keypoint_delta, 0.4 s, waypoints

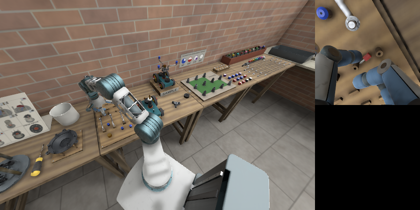R -439 652 544, 0 100 0, -61 0 79, 34, tips 0 -26 158, -19 0 132, 0 26 157, -126 0 136. Base. Head -54 46. Camera 1560, 0 72 69, 100 0 0

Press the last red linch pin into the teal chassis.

R500520500497500504502500497t500500500i495500487m500500500r500500499 B500500500
